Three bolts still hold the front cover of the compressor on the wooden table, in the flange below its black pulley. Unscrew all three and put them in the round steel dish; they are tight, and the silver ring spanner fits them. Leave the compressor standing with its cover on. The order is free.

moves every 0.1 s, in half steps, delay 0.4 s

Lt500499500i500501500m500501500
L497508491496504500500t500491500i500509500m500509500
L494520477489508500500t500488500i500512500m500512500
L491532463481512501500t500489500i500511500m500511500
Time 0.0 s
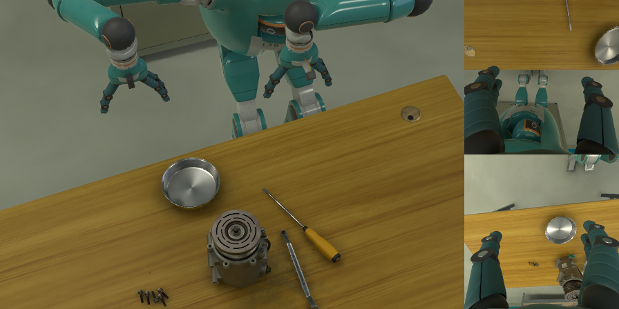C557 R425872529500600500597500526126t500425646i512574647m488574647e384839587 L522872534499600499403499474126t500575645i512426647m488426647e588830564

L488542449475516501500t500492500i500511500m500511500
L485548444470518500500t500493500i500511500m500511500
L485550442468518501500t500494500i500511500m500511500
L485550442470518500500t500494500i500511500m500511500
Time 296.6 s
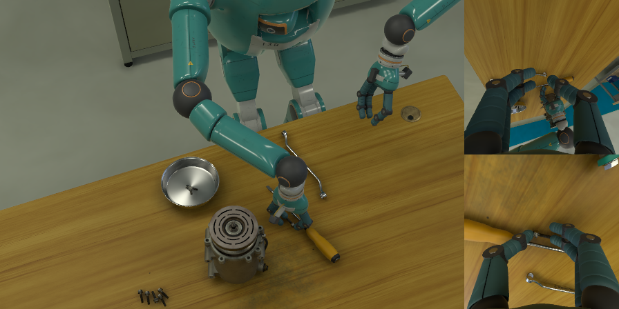C557 R514936478500600500418500557025t500479645i512520646m488521646e459871527 L569901531477588458544471415018t500518645i512483647m488483647e639831601

Rt500498500i500503501m500502500
Rt500497500i500504501m500503500
Rt500497500i500504500m500503500
Rm500503500
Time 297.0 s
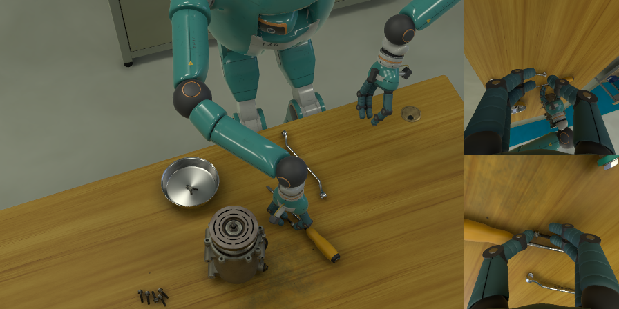C557 R514936478500600500418500557024t500479645i512519645m488521646e459871527 L569901531477588458544471415018t500518645i512483647m488483647e639831601

Rt500497500i500503500
Rm500503500
R500506500t500497501m500503501
Ri500502500
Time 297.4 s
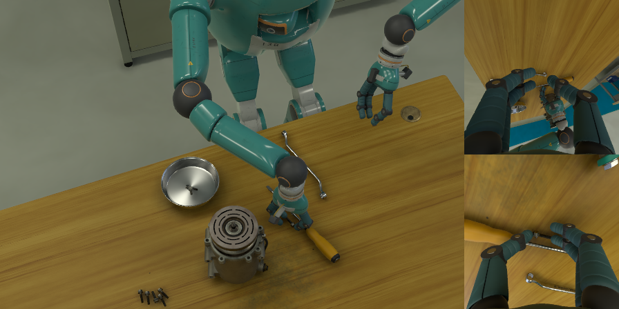C557 R514936478500600500418500557029t500477645i512522646m488523646e459871527 L569901531477588458544471415018t500518645i512483647m488483647e639831601

Rt500497501
R500508500m500503501
Ri500500501
Ri500499500
hold
Rt500497501i500499500
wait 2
R500506500t500503501i500496501m500497501
hold
R500504500t500504500m500496500
Rt500502500i500499500m500499500
R498504501t500505498i500497499m500497499
Rm500497499
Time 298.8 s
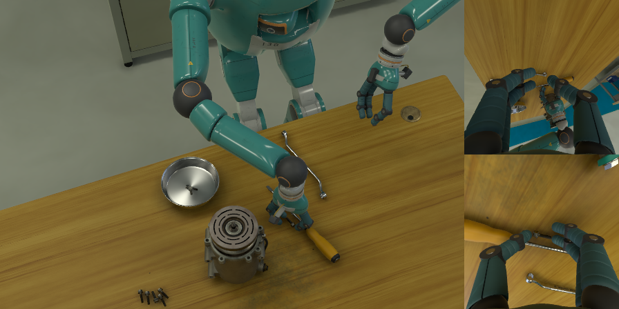C557 R514936478500600500418500557032t500475645i512524646m488524646e459871527 L569901531477588458544471415018t500518645i512483647m488483647e639831601

Ri500497499
R500502500
Rt500503500
hold
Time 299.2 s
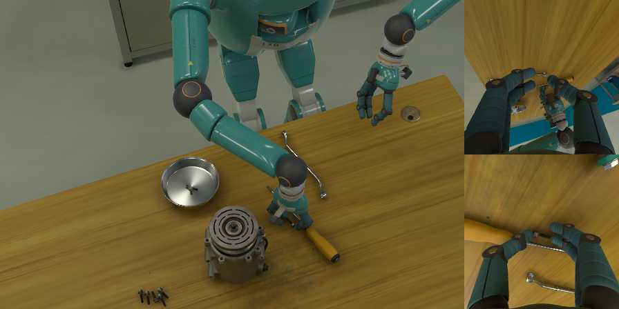C557 R514936478500600500418500557027t500478646i512521647m488522647e459871527 L569901531477588458544471415018t500518645i512483647m488483647e639831601

hold
hold
R493502498
R487498499i500499500m500496499
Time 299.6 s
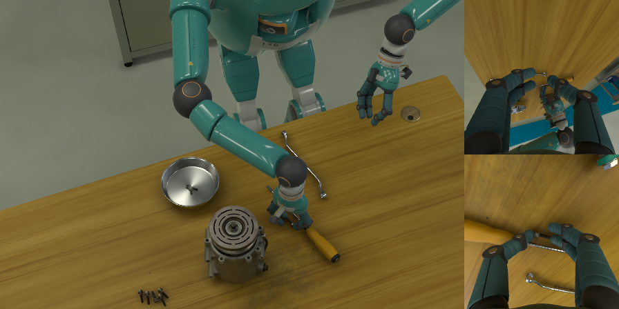C557 R514936478500600500418500557024t500479645i512518646m488522646e459871527 L569901531477588458544471415018t500518645i512483647m488483647e639831601

R474498505
R464500513
R459500517t500502499
R460498519t500498501i500502501m500500501
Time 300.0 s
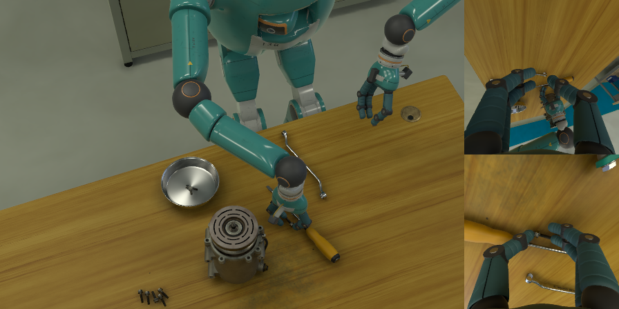C557 R513936478500600500418500557024t500480645i512518646m488522646e458871527 L569901531477588458544471415018t500518645i512483647m488483647e639831601

R464498518t500498501
R478500510
hold
hold
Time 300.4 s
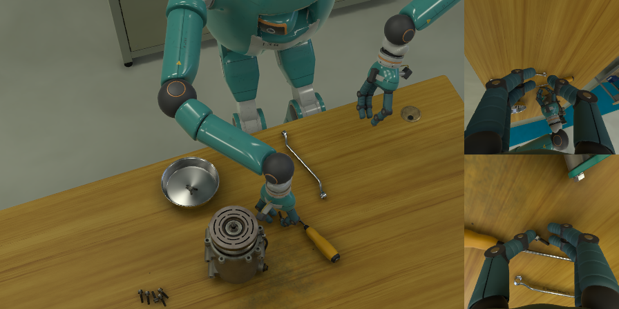C557 R505936480500600500418500557019t500482645i512517646m488519645e450870528 L569901531477588458544471415018t500518645i512483647m488483647e639831601

hold
R511484502500496500500
R521470505500492500500
R519472506500482500500
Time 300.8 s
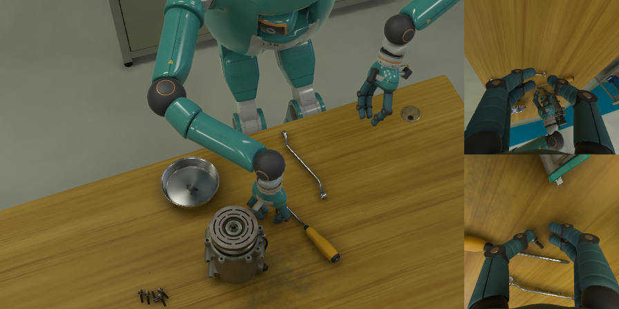C557 R501936482500600500418500557022t500480646i512519647m488519646e444870529 L569901531477588458544471415018t500518645i512483647m488483647e639831601

R510484505500472500500
R504492505500466500500
R504494505500466500500
R506492504500466500500
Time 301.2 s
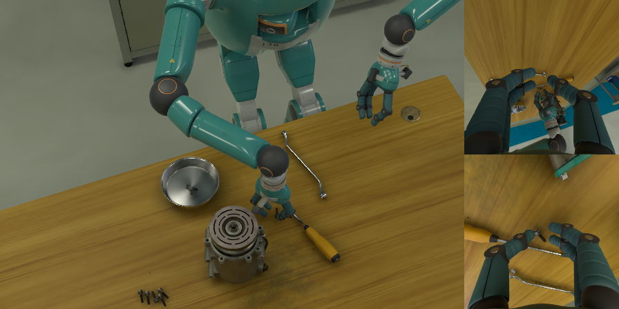C557 R504932483500600500415500553022t500480646i512519647m488519646e445868528 L569901531477588458544471415018t500518645i512483647m488483647e639831601

R506492504500466500500
R506492504500466500500
R506492504500468500500
R504494505500474500500
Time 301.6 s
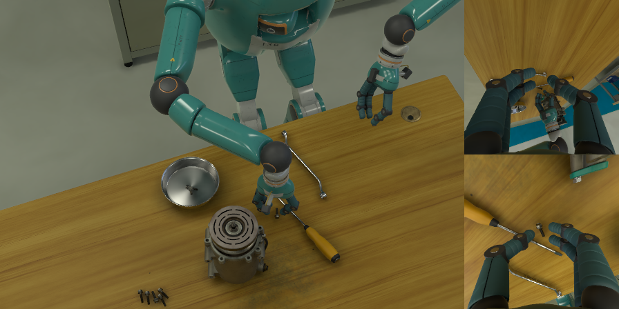C557 R505930484500600500405500530022t500480646i512519647m488519646e446867528 L569901531477588458544471415018t500518645i512483647m488483647e639831601

R503496503500482500500
hold
hold
hold
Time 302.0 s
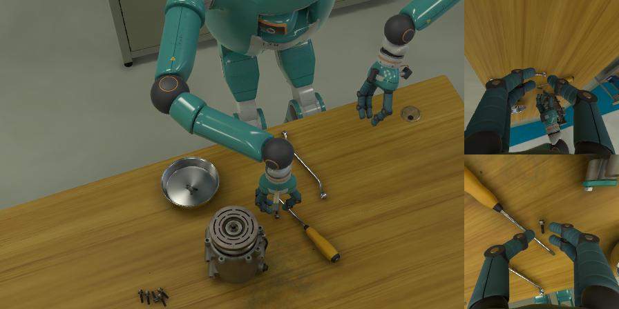C557 R507928485500600500400500506022t500480646i512519647m488519646e446866528 L569901531477588458544471415018t500518645i512483647m488483647e639831601

Rt500497501i500503501m500503501
Rt500488503i500516504m500513503
Rt500465505i500527505m500530506
R500500500500498500500t500457502i500538502m500537503
Rt500460497i500534498m500541497
Rt500476495i500524496m500527495
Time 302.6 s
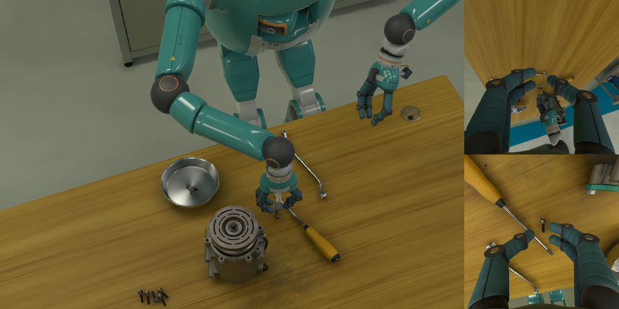C557 R507928485500600500400500501023t500480646i512519647m488520647e446866528 L569901531477588458544471415018t500518645i512483647m488483647e639831601

Rt500487496i500516496m500517495
Rt500494498i500511497m500508497
Ri500508498
Rt500498499
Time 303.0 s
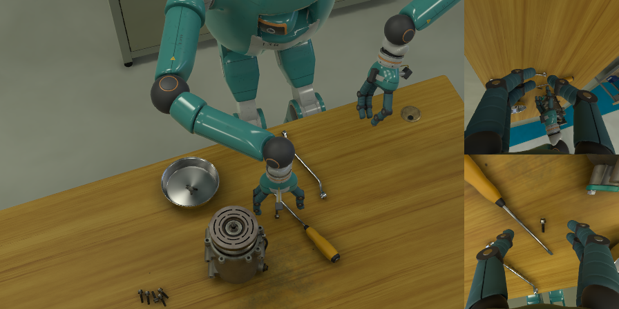C557 R507928485500600500400500500100t500439650i512555651m488556651e446866528 L569901531477588458544471415018t500518645i512483647m488483647e639831601

Rt500508500i500492500m500491500
Rt500512500i500488500m500487500
Rt500511500i500489500m500488500
Rt500508499i500490499m500489499
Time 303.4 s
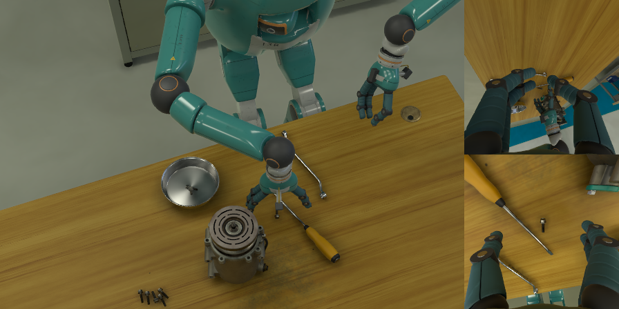C557 R507928485500600500400500500126t500426646i512572647m488573647e446866528 L569901531477588458544471415018t500518645i512483647m488483647e639831601

Rt500506500i500489500m500489500
Rt500506500i500489500m500488500
Rt500506500i500488500m500487499
Rt500507500i500489497m500488495
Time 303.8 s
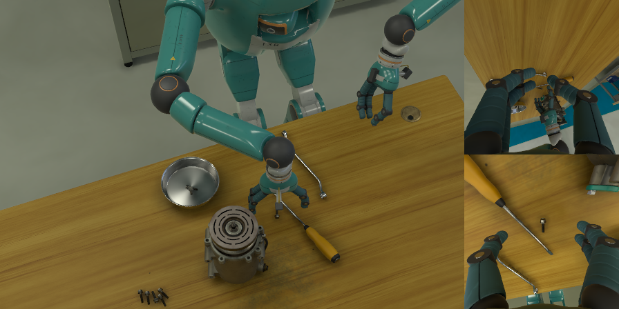C557 R507928485500600500400500500109t500436646i512562647m488562647e446866528 L569901531477588458544471415018t500518645i512483647m488483647e639831601

Rt500508499i500489492m500488489
Rt500508499i500488486m500487485
Rt500509497i500488487m500489489
Rt500509494i500489491m500489494
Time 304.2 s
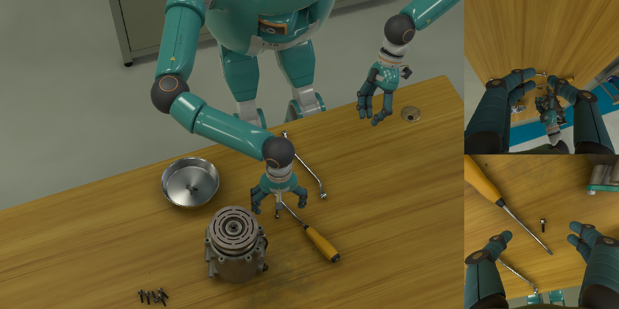C557 R507928485500600500400500500089t500444646i512550647m488548646e446866528 L569901531477588458544471415018t500518645i512483647m488483647e639831601

Rt500510490i500489496m500490498
Rt500513487i500491499m500494500
Rt500511490i500495500m500495500
Rt500509494i500495500m500496500
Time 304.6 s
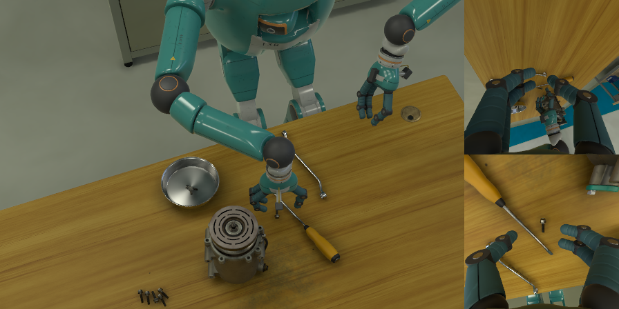C557 R507928485500600500400500500062t500453645i512534634m488531632e446866528 L569901531477588458544471415018t500518645i512483647m488483647e639831601

Rt500506498
Rt500505500
Rt500507500
Rt500504499i500499499m500499499
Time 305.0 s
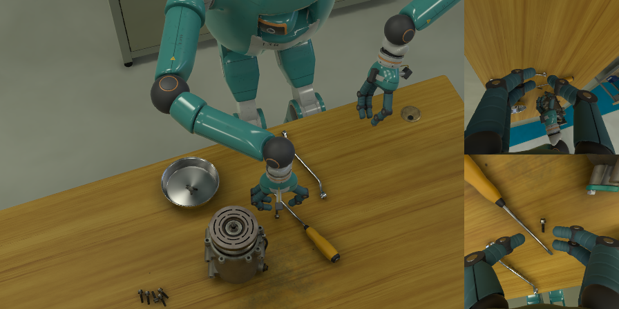C557 R507928485500600500400500500038t500468632i512523631m488523631e446866528 L569901531477588458544471415018t500518645i512483647m488483647e639831601

Rt500507497i500496498m500496498
Rt500500499i500499500m500499500
Rt500503499i500496499m500496499
Rt500500501i500502501m500502501
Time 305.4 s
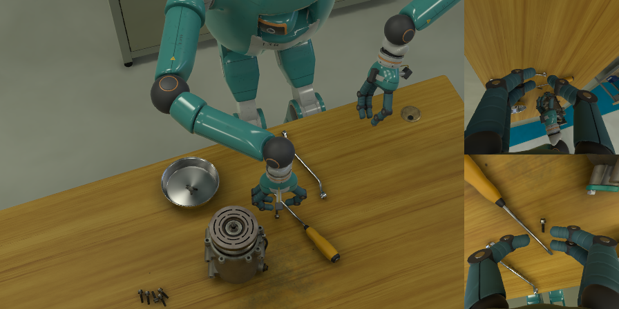C557 R507928485500600500400500500028t500475630i512520631m488520631e446866528 L569901531477588458544471415018t500518645i512483647m488483647e639831601

Rt500500501
hold
hold
R499504503500510500500
R498510505502520499500
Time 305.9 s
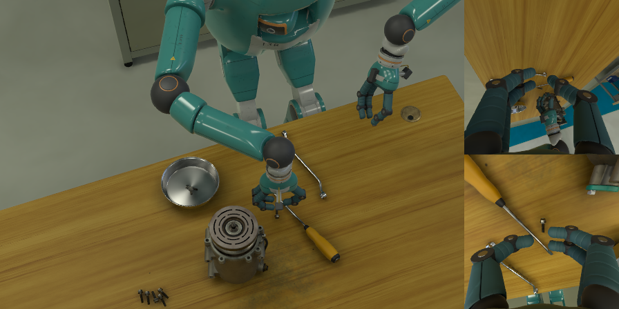C557 R507928485500600500400500500021t500480629i512518630m488517630e446866528 L569901531477588458544471415018t500518645i512483647m488483647e639831601

R498514505502528499500
R498516505500534500500
R496518508500538500500
R495520508500536500500
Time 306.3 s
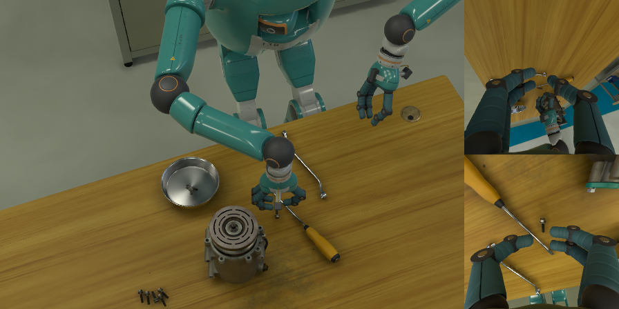C557 R507929486500600500400500505023t500479629i512519630m488519630e446866528 L569901531477588458544471415018t500518645i512483647m488483647e639831601

R496518508500534500500
R498516505500530500500
R499520503500518500500
R499526503
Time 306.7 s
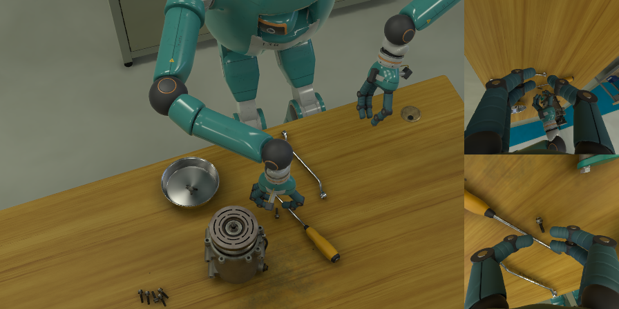C557 R506932487500600500405500530023t500479629i512519630m488519630e445868528 L569901531477588458544471415018t500518645i512483647m488483647e639831601

R498522501500496500500
R497514497500488500500
R494508496500478500500
R493504494500468500500
